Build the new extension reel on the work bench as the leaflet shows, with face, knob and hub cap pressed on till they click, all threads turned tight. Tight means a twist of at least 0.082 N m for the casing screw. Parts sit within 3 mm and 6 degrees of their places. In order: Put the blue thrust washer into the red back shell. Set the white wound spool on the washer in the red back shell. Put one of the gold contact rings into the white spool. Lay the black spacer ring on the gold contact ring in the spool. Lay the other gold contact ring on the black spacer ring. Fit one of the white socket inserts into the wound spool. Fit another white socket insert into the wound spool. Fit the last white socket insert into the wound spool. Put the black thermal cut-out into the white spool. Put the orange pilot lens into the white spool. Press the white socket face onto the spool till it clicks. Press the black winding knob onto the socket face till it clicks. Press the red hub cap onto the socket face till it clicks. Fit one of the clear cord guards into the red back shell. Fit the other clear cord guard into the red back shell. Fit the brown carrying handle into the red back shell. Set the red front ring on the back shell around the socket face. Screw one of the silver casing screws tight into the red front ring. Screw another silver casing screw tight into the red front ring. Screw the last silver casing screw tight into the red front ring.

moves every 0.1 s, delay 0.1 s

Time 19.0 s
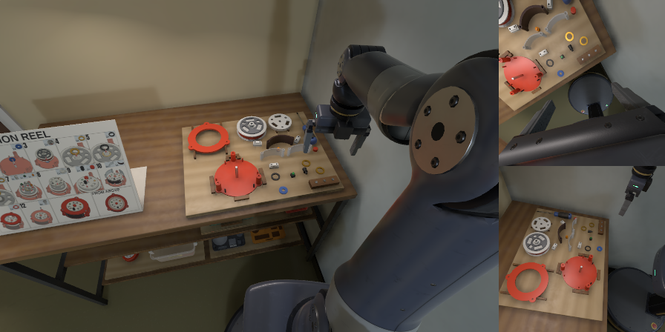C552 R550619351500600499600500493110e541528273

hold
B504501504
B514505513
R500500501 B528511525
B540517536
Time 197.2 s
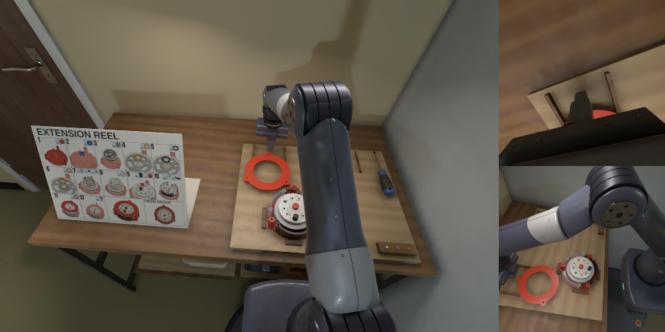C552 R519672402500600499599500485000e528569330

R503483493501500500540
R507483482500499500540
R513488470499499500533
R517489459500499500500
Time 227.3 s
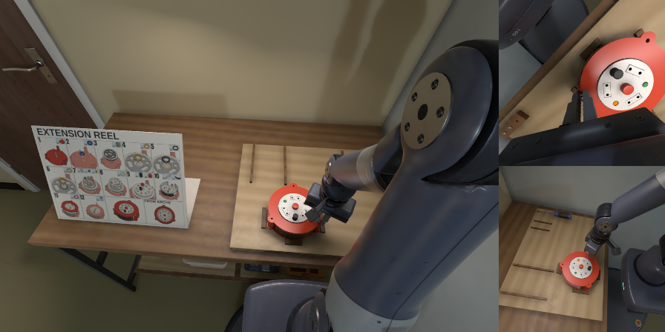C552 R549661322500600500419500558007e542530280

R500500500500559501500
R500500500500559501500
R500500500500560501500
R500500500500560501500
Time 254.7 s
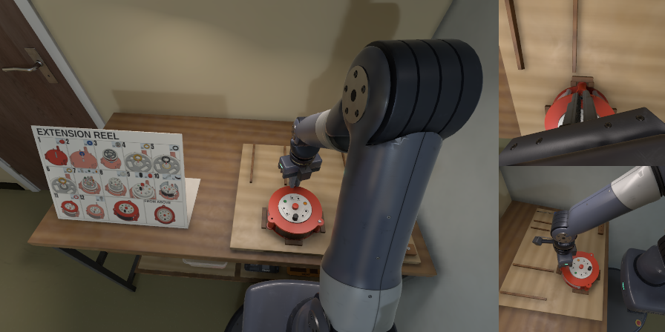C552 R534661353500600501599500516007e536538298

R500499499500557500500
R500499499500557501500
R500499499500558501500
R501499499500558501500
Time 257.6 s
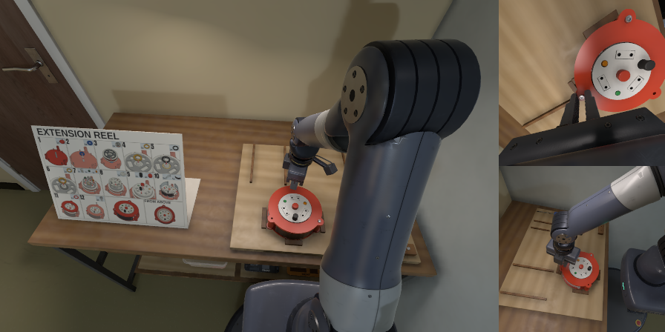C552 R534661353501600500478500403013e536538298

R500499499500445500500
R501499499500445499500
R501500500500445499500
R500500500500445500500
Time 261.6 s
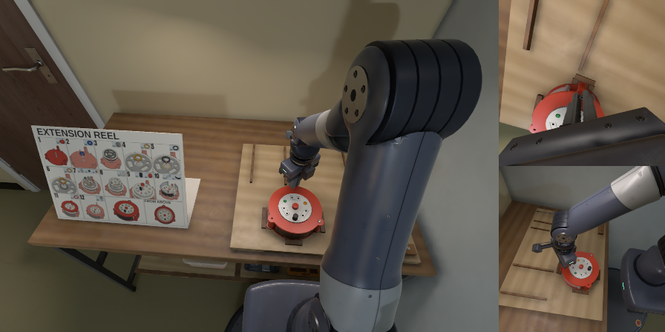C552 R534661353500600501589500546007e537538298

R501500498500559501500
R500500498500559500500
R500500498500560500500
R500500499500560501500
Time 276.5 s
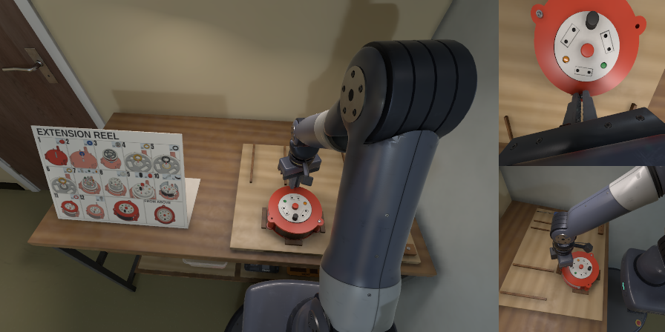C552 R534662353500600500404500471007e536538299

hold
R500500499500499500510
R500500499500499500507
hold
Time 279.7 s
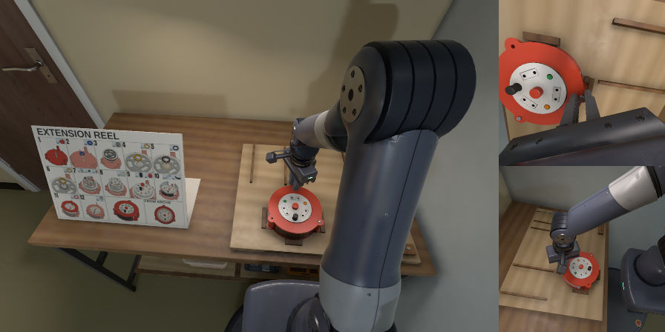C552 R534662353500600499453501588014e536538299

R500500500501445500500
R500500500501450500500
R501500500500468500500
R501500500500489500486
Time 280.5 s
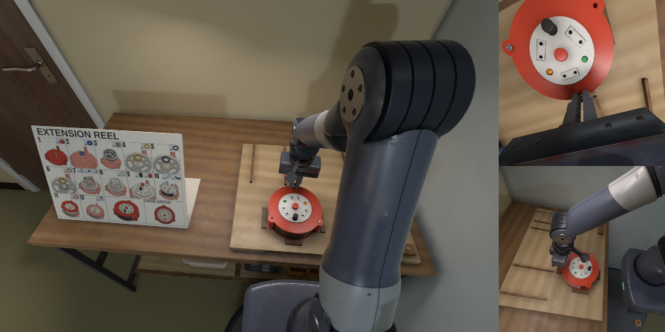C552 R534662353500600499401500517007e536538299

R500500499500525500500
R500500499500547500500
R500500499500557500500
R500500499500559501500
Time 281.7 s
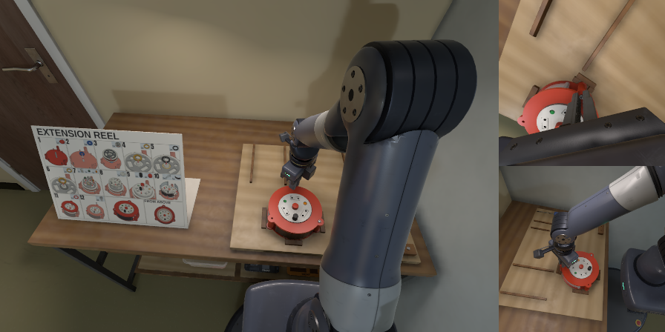C552 R534662353500600500576500565007e536538299

R500500499500560501500
R500500499500560501500
R500500499500559501500
R500500500500559501500
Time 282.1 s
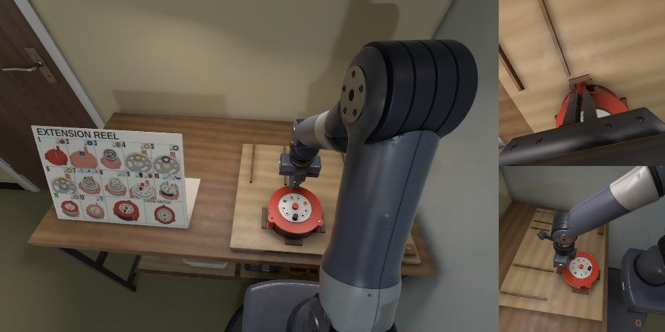C552 R534662353500600501598500481008e536538299

R500500500500560501500
R501500500500560501500
R501500499500560500500
R500500499500559500500
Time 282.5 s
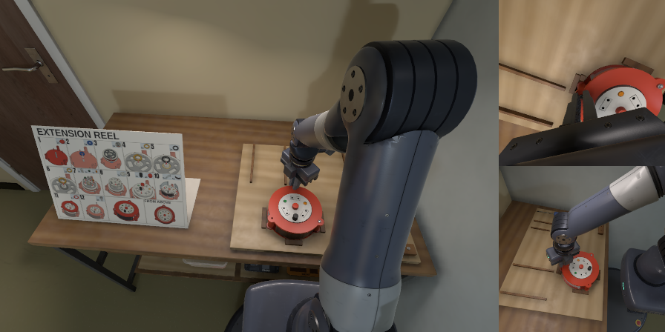C552 R534662353500600500546500411008e536538299

R500500499500559501500
R501500499500560501500
R501500499500561500500
R500500499500560500500
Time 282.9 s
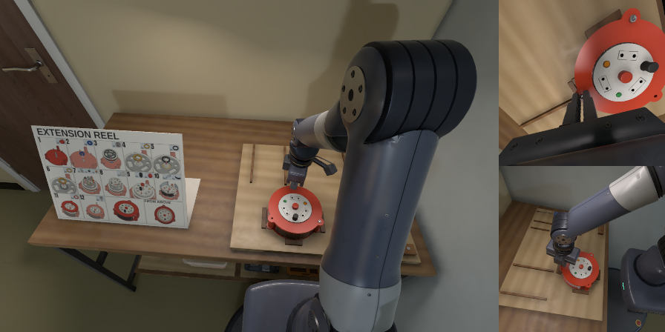C552 R534662353500600500459500409008e536538299

R500500499500559501500
R500500499500555501500
R500500499499535500500
hold
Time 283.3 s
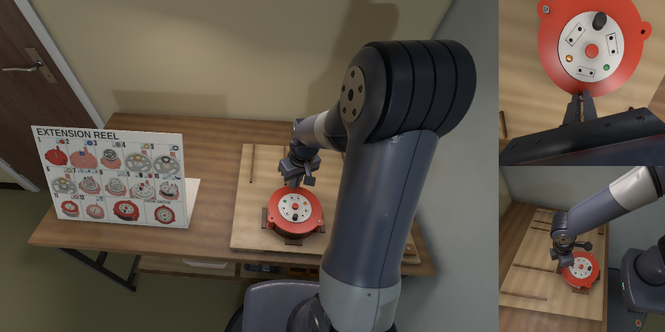C552 R534662353500600500406500467008e536538299

R500500499500502500500
hold
R500500499500500500510
R500500499500500500506
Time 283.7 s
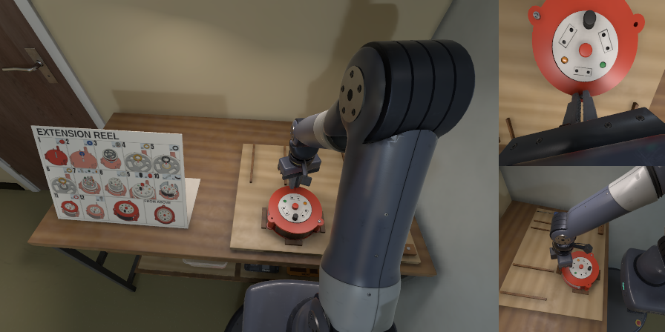C552 R534662353501600499404501472008e536538299

hold
hold
R501499499
R503493498500498500500
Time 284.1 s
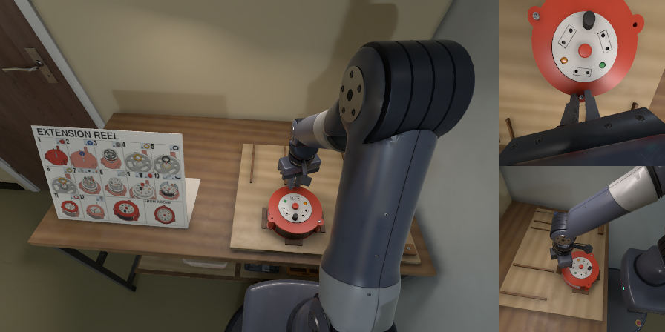C552 R534662353501600499404501472013e536538299

R506487497500494500503
R514490492500486500500
R522497486500478500500
R529499482501471500500
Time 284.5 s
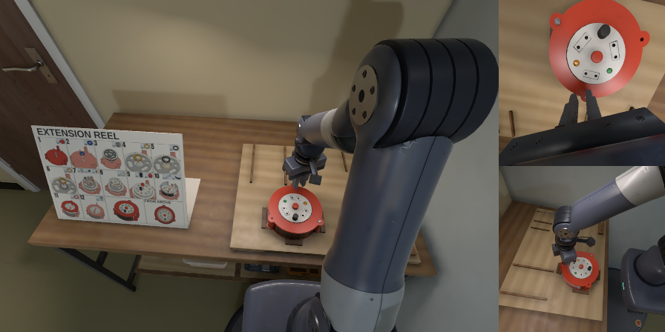C552 R538659350501600499409500458016e538536296

R532499481501467500500
R533499480500466500500
R533500480500466499500
R533500480500465499500
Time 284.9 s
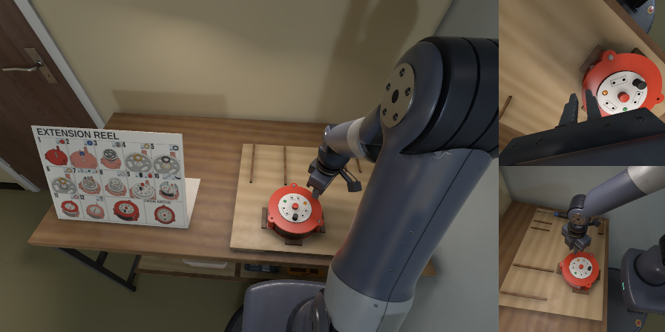C552 R552659342500600500440500420016e543534290

R533500479500465499500
R533500480500465500500
R533499480500466500500
R533500480500466499500
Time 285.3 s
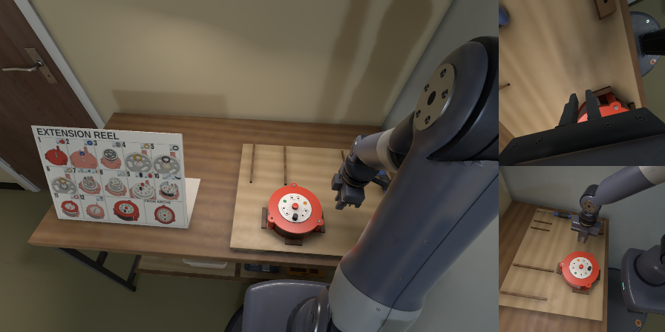C552 R566659333500600501488501401016e548532285

R533500480500465499500
R533499480499465499500
R533499480499465499500
R533500480500465499500
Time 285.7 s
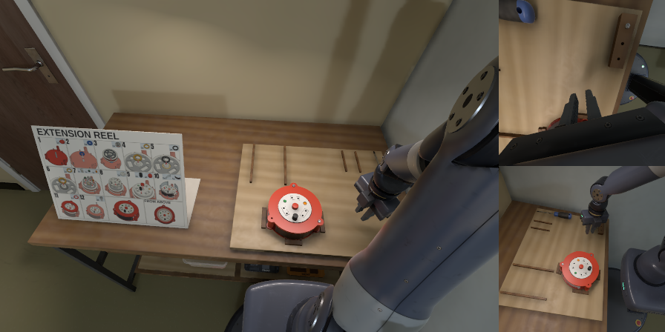C552 R580659325499600500539500408016e554532281

R532500480500466499500
R533500479500465499500
R533500480499465499500
R533500480499465499500
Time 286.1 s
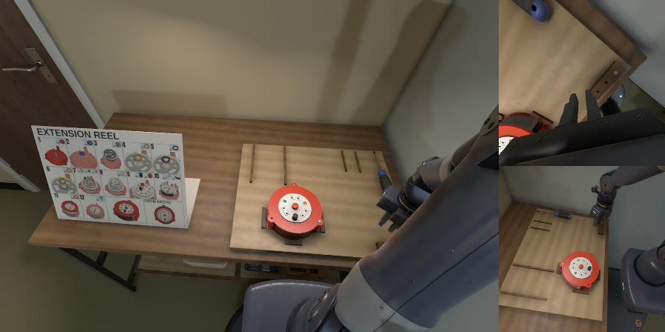C552 R595659316499600501580501440016e560532278

R531500480500466500500
R528500483500470500500
R522502486499476499500
R514509491499485499500
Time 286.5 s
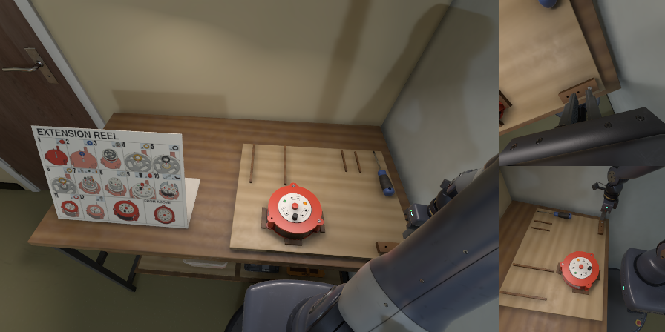C552 R607659308499600500598501483016e566533276

R507515495500492499500
R502513499
R500508500
hold
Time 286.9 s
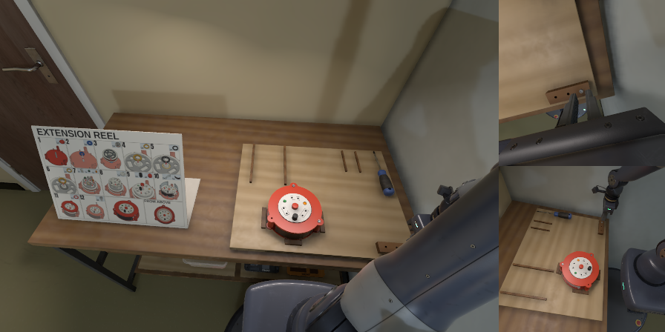C552 R610664306500600500600500494016e571536278

hold
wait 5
R499507499
R499514499
R499514499
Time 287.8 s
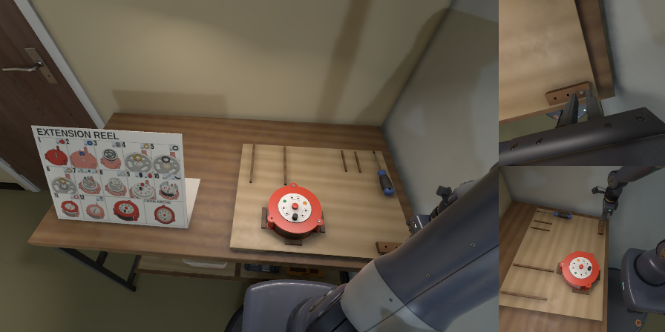C552 R610666306500600500600500494016e572536279

R500510499
R500507500
R500505500
hold
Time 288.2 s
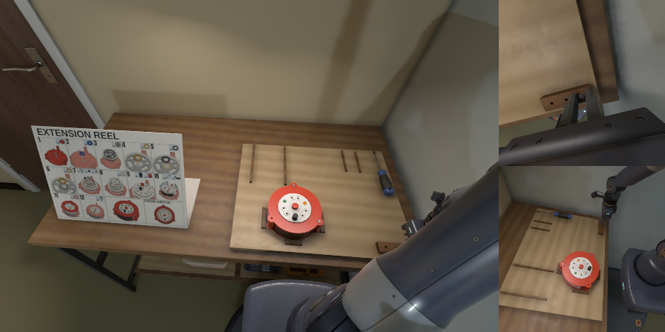C552 R610671306500600500600500494016e575539281

hold
R500501500499500500483
hold
R500501500500500500500
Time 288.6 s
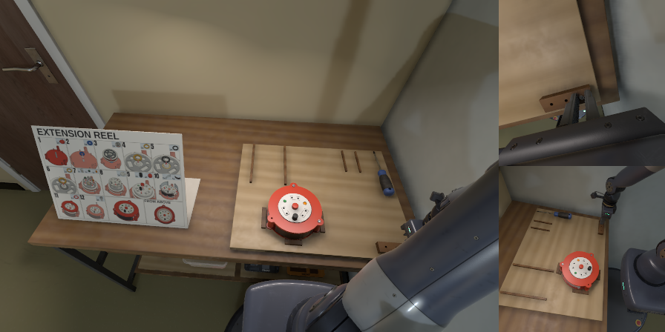C552 R610671306500600499600500494009e576539281

hold
hold
hold
R500488499
R499475499
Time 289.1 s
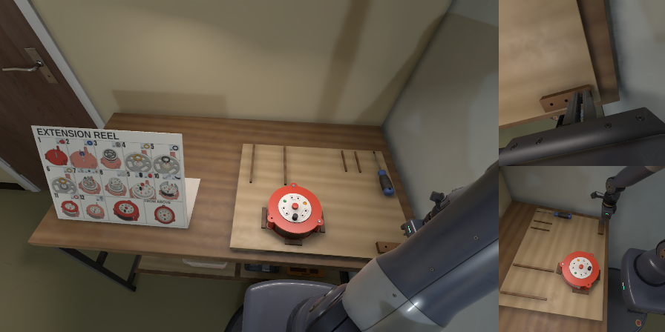C552 R610671306499600499600501493007e576539281

R498463500500499500500
R495460501500496500500
R487468503500487500500
R477480504500478500500
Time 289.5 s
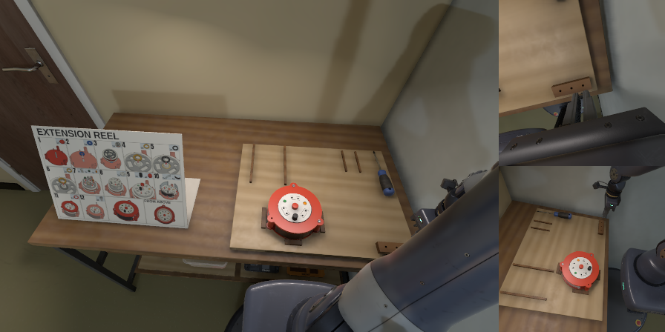C552 R608655306500600500600500499007e566533274

R468490506500471501500
R464497507500466501500
R463500507500465500500
R462500507501464500500
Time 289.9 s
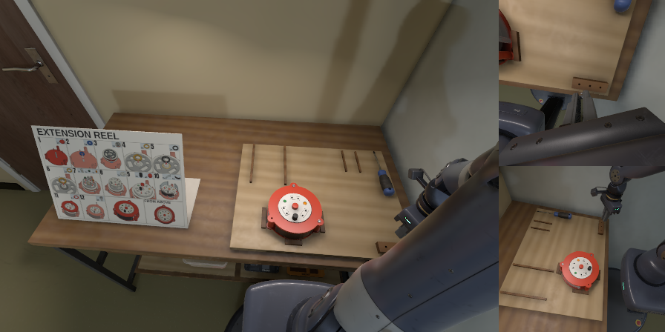C552 R595652309500600499590501543007e556529270

R462499507501464501500
R463499507500465501500
R463500507500465500500
R462500508500465500500
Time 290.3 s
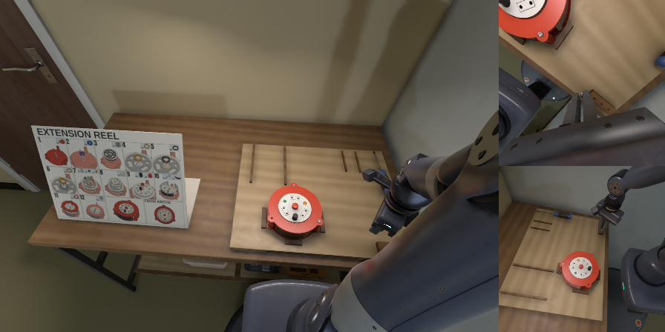C552 R578651312500600499555501584007e548528268

R462500508500465501500
R463500507500464501500
R463499507501465501500
R462499507500465501500
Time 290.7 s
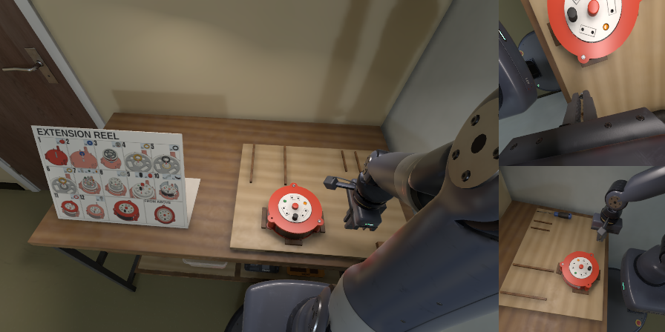C552 R562651315500600499503501600007e543527266

R462500507500465501500
R463500507500465501500
R463499507500465501500
R462499508500464501500
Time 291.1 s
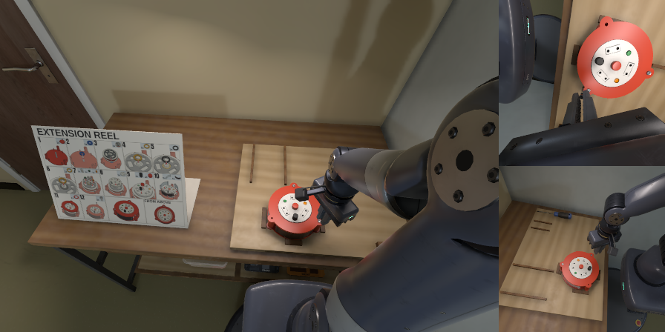C552 R545651318500600499452501588007e540527266

R463500508500464501500
R463500507501465501500
R463499507501466501500
R464499507500466501500
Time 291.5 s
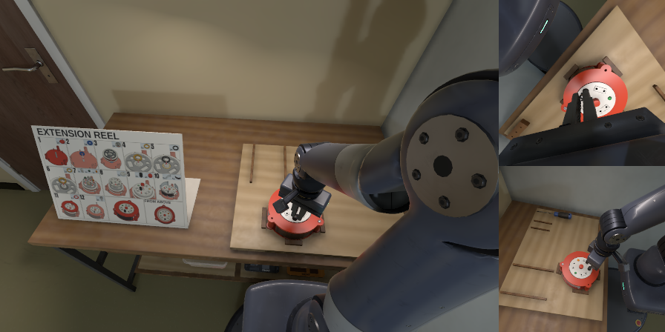C552 R529651322500600500413501550007e537527268

R468502507500470501500
R474504506500476501500
R485511503500485500500
R493516502500492500500
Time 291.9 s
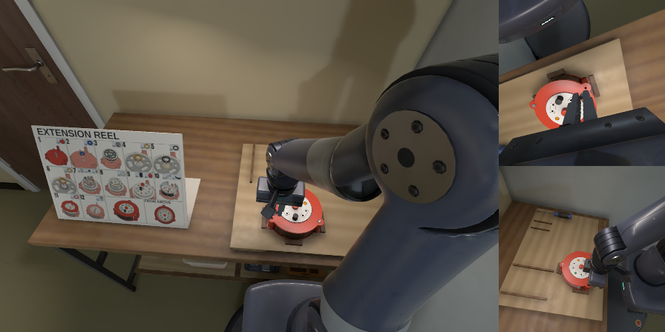C552 R516652324500600499401500510007e533528272

R498514501
R500508500
hold
R501501499
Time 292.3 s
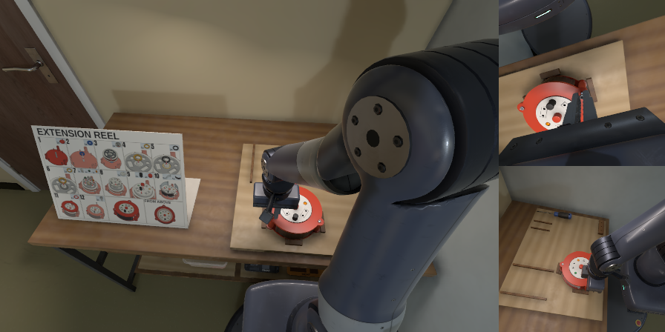C552 R515658324500600499400500506007e530530278

hold
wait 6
R500500501
R500501501
R500502501
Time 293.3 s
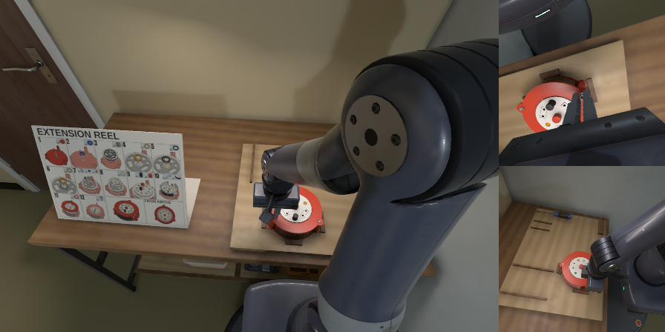C552 R515658325500600499400500506007e530530279

R501502500
R501502500
R501503499
R500503499
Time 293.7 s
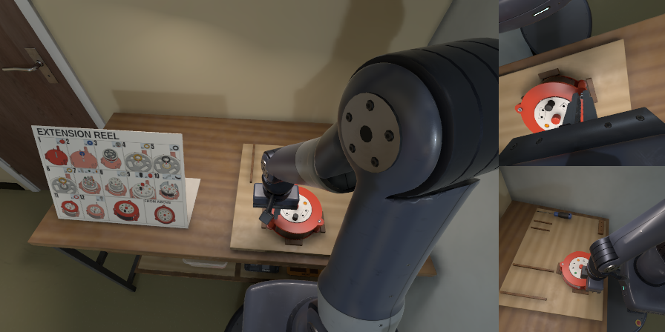C552 R515659325500600499400500506007e530530280

hold
R501500500
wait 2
R500501500
R500503499500504500500
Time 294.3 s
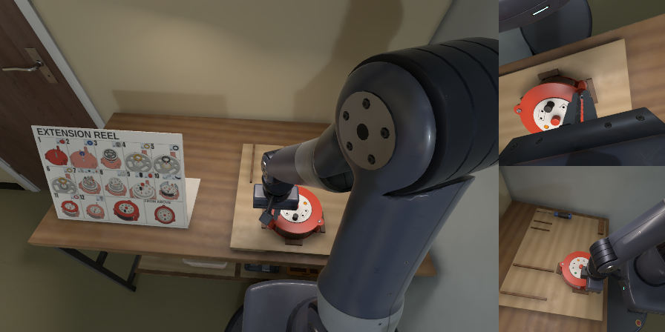C552 R515660325500600499400500506007e530531281

R501502499500524500500
R501501500500546500500
R500500500500556500500
R501499500500558500500
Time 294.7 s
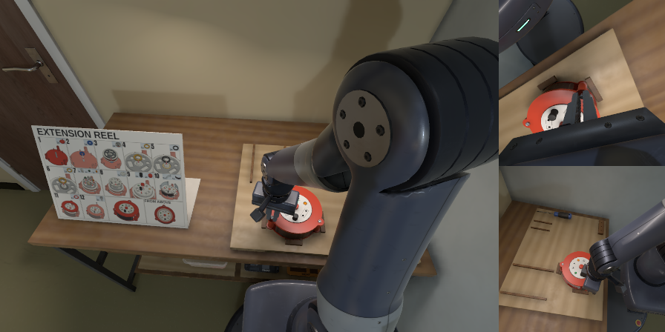C552 R515661325500600499409501541007e529531282

R501499500500558500500
R501499500500558500500
R500499500500558501500
R500499500499558501500
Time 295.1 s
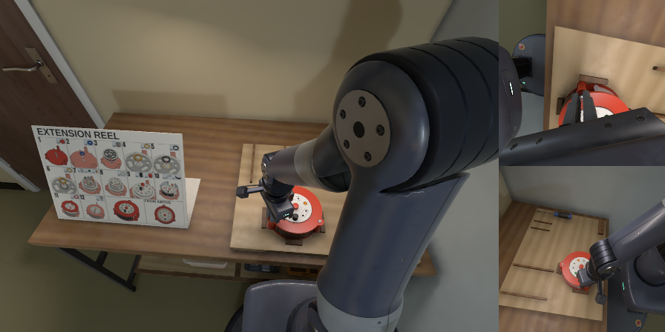C552 R515661325500600499472501596007e529531281

R501499500499557501500
R501499500499557500500
R501499499500558500500
R500500499500558500500
